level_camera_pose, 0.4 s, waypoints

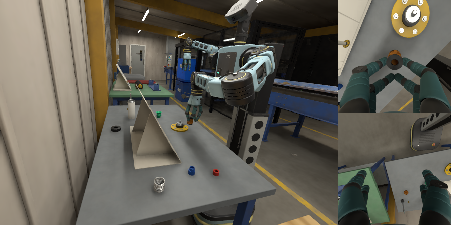R 152 48 1404, 0 100 0, 9 0 -100, 112, tips 19 -66 131, 19 66 131, -19 66 131, -19 -66 131. L 155 289 797, 0 100 0, 64 0 77, 24, tips 19 20 131, 19 -20 131, -19 -7 127, -19 7 127. Base. Camera 401, 2 31 95, 100 -6 0
R538512601500600500509500400112t500500500i500500500m500500500r500500500 L539572449500600500564500577024t500500500i500500500m500500500r500500500 B500500500

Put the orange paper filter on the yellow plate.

L539572449500600500564500577011t500490497i500517493m500503499r500497499 B585463545
